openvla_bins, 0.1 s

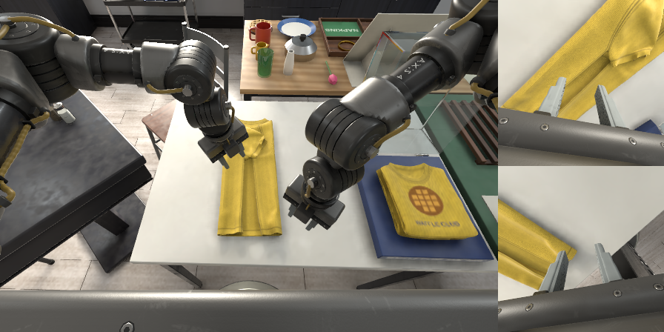R 126 126 551, -6 56 83, 77 56 -32, 41. L -43 -21 633, 18 44 88, 79 -60 14, 44. Base. Head 0 56. Camera 619, 0 -56 -83

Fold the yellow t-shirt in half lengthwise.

126 128 129 127 134 139 87 121 137 123 123 121 118 103 128 128 128 128 128
